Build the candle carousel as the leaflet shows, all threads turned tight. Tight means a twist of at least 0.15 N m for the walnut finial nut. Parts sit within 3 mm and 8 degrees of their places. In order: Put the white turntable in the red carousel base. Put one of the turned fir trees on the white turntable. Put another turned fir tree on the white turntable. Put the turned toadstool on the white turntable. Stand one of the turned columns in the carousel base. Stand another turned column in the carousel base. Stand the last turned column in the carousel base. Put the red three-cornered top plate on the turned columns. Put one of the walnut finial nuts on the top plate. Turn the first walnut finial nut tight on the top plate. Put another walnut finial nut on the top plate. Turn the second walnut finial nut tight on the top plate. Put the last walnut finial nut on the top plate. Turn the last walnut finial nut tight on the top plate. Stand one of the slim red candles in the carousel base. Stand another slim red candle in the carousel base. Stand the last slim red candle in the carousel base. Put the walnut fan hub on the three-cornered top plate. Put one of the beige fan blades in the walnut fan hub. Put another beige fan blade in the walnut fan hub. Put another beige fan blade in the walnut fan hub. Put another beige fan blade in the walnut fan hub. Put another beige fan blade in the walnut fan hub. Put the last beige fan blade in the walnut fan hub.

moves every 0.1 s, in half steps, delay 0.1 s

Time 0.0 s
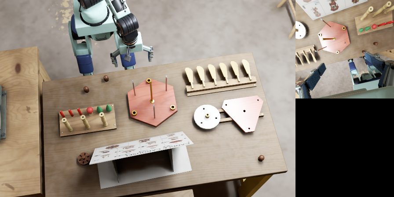C564 R468871471500600500401500484138e425771543

hold
R509492495496498498500
R523480488491496496460
R549478477488496497460
R577490463486496496460
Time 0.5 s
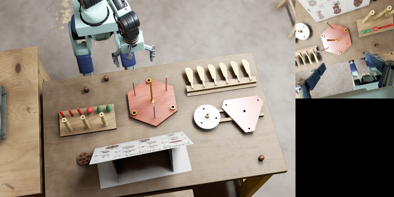C564 R473867469502600494402501482131e426771544

R597504452486496496460
R605512447488496497460
R607516448491496496460
R605522447491498496460
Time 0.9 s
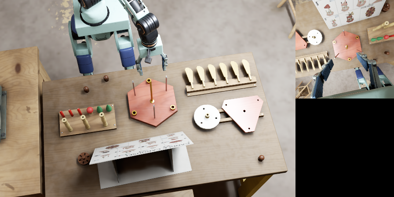C564 R495869458504599487402501479076e437775533

R605524447489498495462
R607524448489496495500
R604526449487496495500
R603530446486496496500
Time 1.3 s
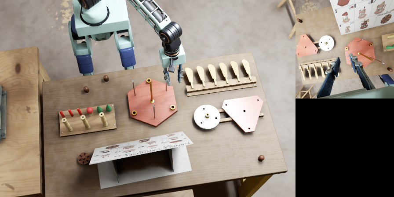C564 R518875447507598479403502476038e452785522

R600536449486496496500
R597548450484496496500
R589560453484496496500
R583574457483494495500
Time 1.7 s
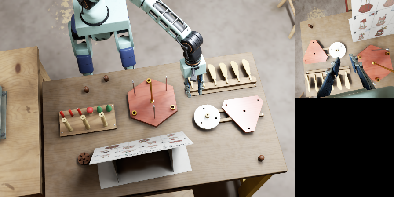C564 R539885437509595471404501473038e467800514

R568586464483494495500
R551596472483496495500
R532590481484496496500
R517582492488496497500
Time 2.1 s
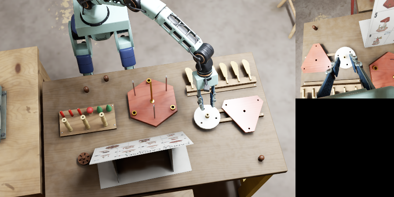C564 R551904431512591461405500470038e477812512

R504560495491496496500
R501544498494498498500
R499524497
R500512500
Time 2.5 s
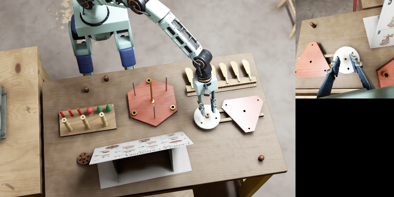C564 R552914431514589457405500469038e480816512

R498502499
hold
hold
R500502500
R500518500
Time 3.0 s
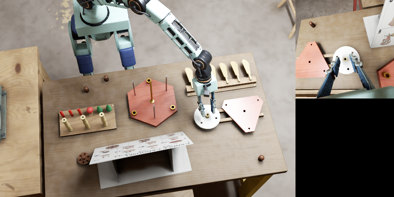C564 R551915431514589457405500469038e480816512

R498534499
R499536497
R500530500
R500516500
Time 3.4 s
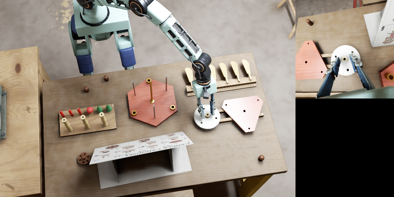C564 R551921430514589457405500469038e481819512

hold
hold
R500500500500500500462
hold
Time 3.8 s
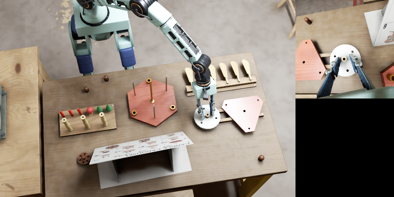C564 R551922430514589457405500469036e481819512

hold
hold
hold
hold
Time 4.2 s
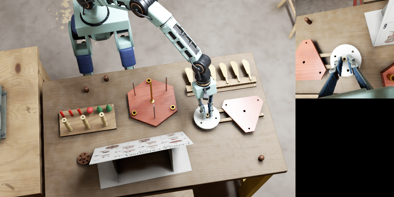C564 R551922431514589457405500469019e482819512

hold
hold
R500478500
R497454501
R490424504500504500500
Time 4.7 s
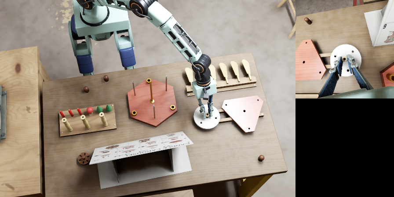C564 R551919430514589457405500468019e480817512

R479406508500506500500
R464398513500506500500
R448400519500506500500
R433404524500506500500
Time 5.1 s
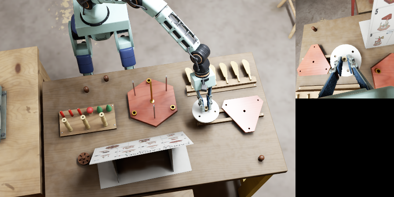C564 R546899432513589456404500472019e472802518

R423414528501506503500
R416424529501506503500
R411428531502506501500
R407434534502506501500
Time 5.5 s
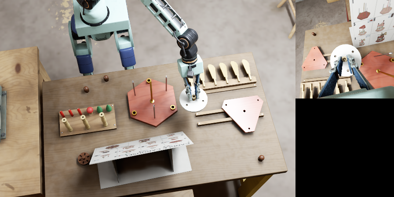C564 R529881438512589455403501476019e458786527

R403438535
R400444536501504503500
R398448535501506503500
R400456536501506503500
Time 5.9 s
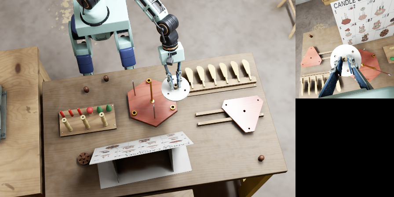C564 R508868446510589455402501479019e441775538

R405468534501506503500
R420492529501506503500
R441516521502508501500
R466530509
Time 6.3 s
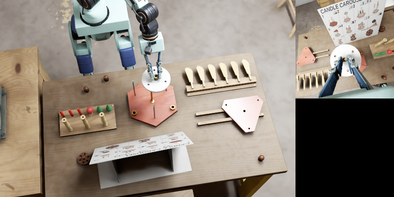C564 R491863452509589455402500482019e430771546

R488528503
R499518502499502502500
R502506501
hold
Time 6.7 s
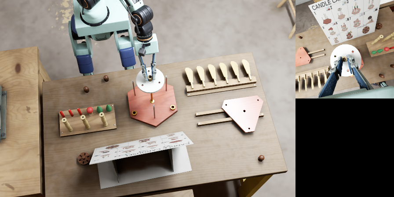C564 R486868453507589455401500486019e429771546

hold
hold
R500502500502500501500
R500504500504500500500
R501506498
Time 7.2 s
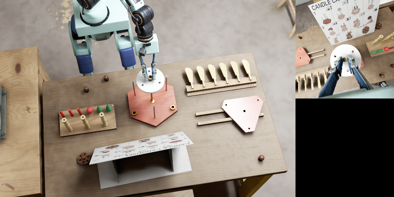C564 R486869453506589456401500486019e429771546

R501506498
R500508500
R500508500
R500508500
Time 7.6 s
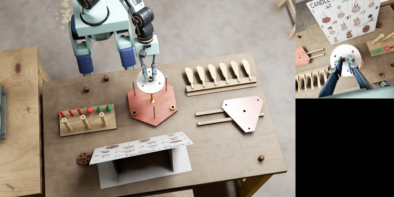C564 R486870453507590456401500486019e430771545

R500508500
R500506500
hold
hold
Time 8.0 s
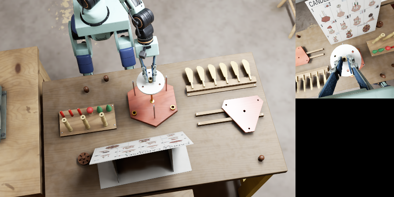C564 R486872453507590456401500486019e431771545

hold
R499520502
R499542502
R500562500
R500570500
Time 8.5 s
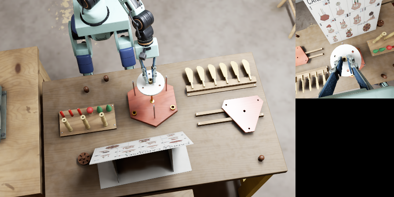C564 R486878453507590456401500486019e433772542

R500576500
R500576500
R500576500
R499576502
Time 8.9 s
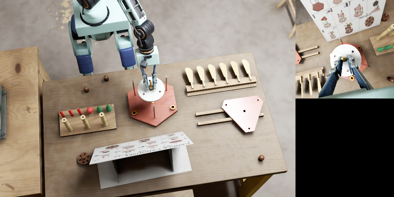C564 R486894453506590456401500486019e442776537

R500574500
R497574501
R500568500
R500560500
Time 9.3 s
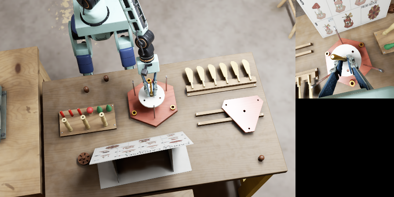C564 R486911453507590456401500486019e453781531

R497544501
R497530501
R500518500
R500512500
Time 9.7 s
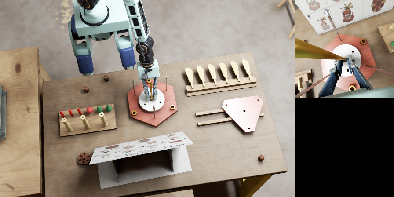C564 R486920453507590456401500485019e459785530

R500506500
hold
hold
R500500500500502500512
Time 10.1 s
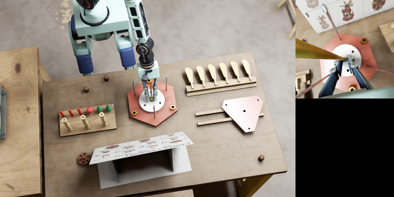C564 R486921453507590456401500485019e460786530

hold
hold
hold
R498490504
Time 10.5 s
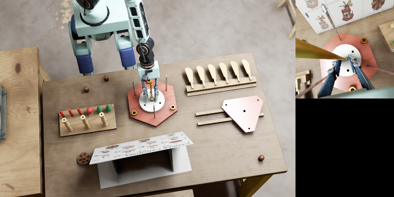C564 R486921453506590456401500486031e460786530

R498470510
R499444513
R499420508
R498400504
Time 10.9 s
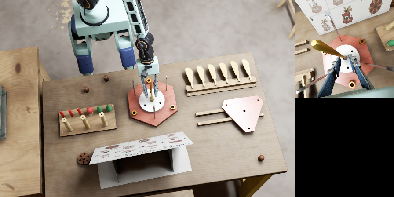C564 R486910455506589456401500486031e451780534

R500384500
R502378501
R502380501502498501500
R497380497
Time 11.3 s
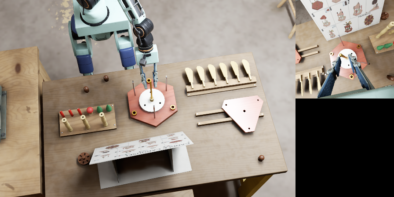C564 R486884455507590456401501486031e434772543

R487388495
R465422490505512498500
R434474483513530495500
R411526475518542493511
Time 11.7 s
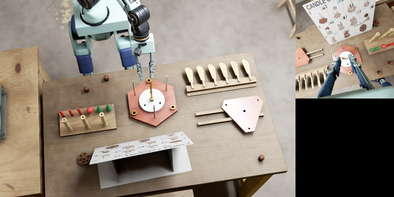C564 R478868453504592460400503496031e426770547

R405556473520544493500
R402568476519544497500
R402570476516542498500
R402570476514544497500
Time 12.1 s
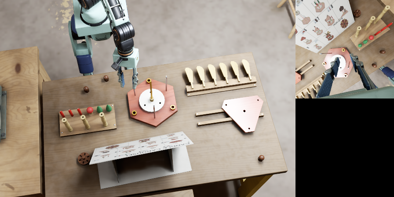C564 R457881447497596473404505529042e430772539

R406570475513544499500
R415578479513540501500
R434588483510532502500
R451590488506524501500
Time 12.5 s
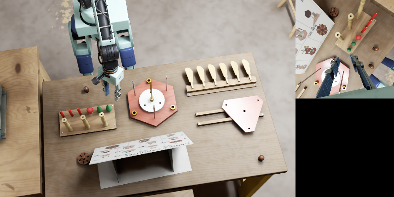C564 R438899442491598485417501556042e435778524

R475578493502510501500
R487564499
R496546498
R500528500
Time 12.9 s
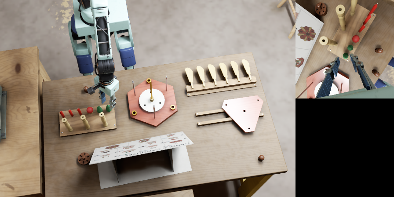C564 R435913441489598486420500560042e438783515

hold
hold
hold
hold
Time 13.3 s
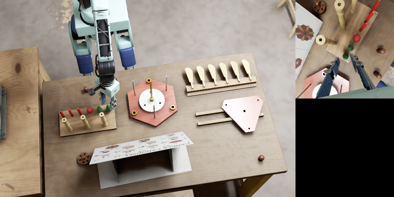C564 R435914441489598486420500560042e438784514

hold
R497518501
R496534500
R496544500
R498546499
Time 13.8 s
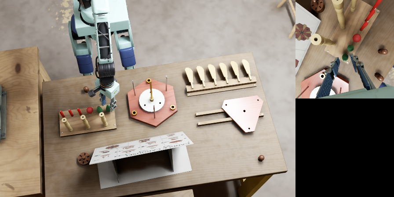C564 R434921441489598486420500560042e439786511

R500536500
R500524500
R500512500
hold
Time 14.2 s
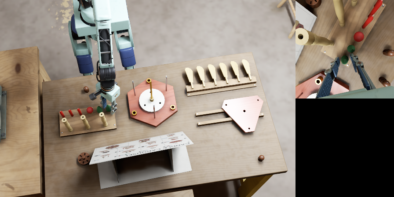C564 R434927441489598486420500559042e440789507

hold
R500500500500500500460
R500500500500500500460
R500500500500500500460
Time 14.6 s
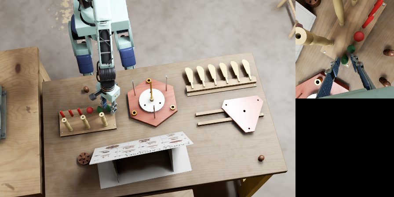C564 R434927441489598486420500559032e440789507

hold
hold
hold
hold
